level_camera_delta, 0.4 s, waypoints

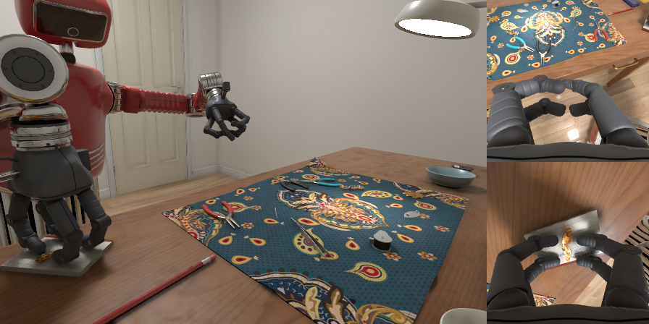R -243 217 325, 1 100 1, -92 0 39, 24, tips 19 -20 131, 18 20 130, -18 20 130, -18 -20 130. L -31 119 747, 33 62 -71, -91 0 -42, 0, tips 0 0 147, 18 -11 108, -18 -11 108, -18 11 108. Camera 222, 1 25 97, 100 -2 0

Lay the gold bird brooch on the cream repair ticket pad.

R500478500500500500501t500500500i500501501m500500500r500500500 L500500500i500500500m500500500r500500500
